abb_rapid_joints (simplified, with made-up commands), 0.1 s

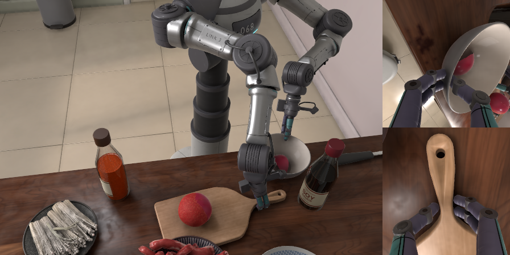R joints 97 -16 -47 77 -96 55 145, 407 -240 17, 12 14 -98, 90 -43 5, 16, tips 0 -14 95, 8 14 96, -8 13 96. L joints 69 20 89 103 50 58 35, 339 -55 55, 32 -46 -83, 47 -68 56, 0, tips 0 5 96, 8 -4 95, -8 -4 96. Torso joints 335. Camera 637 -669 783, -50 45 -74, 67 74 -1
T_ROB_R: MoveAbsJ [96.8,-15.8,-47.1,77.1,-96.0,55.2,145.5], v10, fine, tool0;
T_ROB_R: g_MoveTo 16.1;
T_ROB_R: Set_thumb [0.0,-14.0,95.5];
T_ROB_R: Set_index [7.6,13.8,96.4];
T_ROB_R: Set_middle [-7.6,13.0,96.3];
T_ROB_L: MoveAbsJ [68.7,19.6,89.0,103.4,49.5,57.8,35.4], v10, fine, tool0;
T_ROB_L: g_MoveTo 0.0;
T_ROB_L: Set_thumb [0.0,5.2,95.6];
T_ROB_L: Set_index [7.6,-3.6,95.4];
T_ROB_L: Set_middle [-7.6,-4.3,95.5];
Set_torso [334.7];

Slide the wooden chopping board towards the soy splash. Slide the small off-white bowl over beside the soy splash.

T_ROB_R: MoveAbsJ [98.2,-15.7,-43.7,77.1,-98.5,52.7,146.8], v150, fine, tool0;
T_ROB_R: g_MoveTo 1.7;
T_ROB_R: Set_thumb [0.0,9.3,82.3];
T_ROB_R: Set_index [7.6,-4.5,88.5];
T_ROB_R: Set_middle [-7.6,-4.6,88.4];
T_ROB_L: MoveAbsJ [68.6,21.7,88.9,103.7,50.1,56.6,34.0], v100, fine, tool0;
T_ROB_L: Set_thumb [0.0,-16.1,81.2];
T_ROB_L: Set_index [7.6,10.6,86.9];
T_ROB_L: Set_middle [-7.6,10.4,87.2];
Set_torso [336.5];
